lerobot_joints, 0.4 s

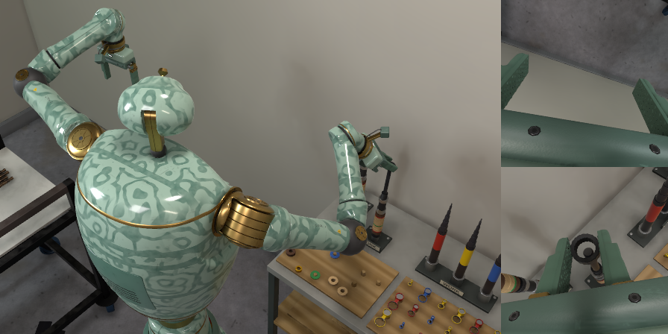R joints 50 35 -36 96 49 -122 -73, 596 -379 358, 54 -53 -65, -69 -72 1, 28. L joints 124 80 -100 103 153 -139 78, 372 459 478, 0 0 -100, 0 100 0, 110. Torso joints 432. Base. Camera -656 -718 1536, 60 40 -69, 55 -84 -1
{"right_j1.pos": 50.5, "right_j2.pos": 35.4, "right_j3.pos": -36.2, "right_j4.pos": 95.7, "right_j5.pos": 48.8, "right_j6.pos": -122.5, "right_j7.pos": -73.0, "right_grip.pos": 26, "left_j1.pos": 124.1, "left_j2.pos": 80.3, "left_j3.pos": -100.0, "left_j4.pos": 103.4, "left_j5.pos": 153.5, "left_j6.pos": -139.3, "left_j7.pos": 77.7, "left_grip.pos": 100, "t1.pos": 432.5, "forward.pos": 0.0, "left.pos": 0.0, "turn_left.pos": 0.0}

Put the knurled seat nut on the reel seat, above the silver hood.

{"right_j1.pos": 49.4, "right_j2.pos": 35.8, "right_j3.pos": -37.7, "right_j4.pos": 94.6, "right_j5.pos": 46.6, "right_j6.pos": -119.0, "right_j7.pos": -73.2, "right_grip.pos": 16, "left_j1.pos": 124.1, "left_j2.pos": 80.3, "left_j3.pos": -100.0, "left_j4.pos": 103.4, "left_j5.pos": 153.4, "left_j6.pos": -139.3, "left_j7.pos": 77.7, "left_grip.pos": 100, "t1.pos": 432.4, "forward.pos": 0.0, "left.pos": -0.1, "turn_left.pos": 0.0}
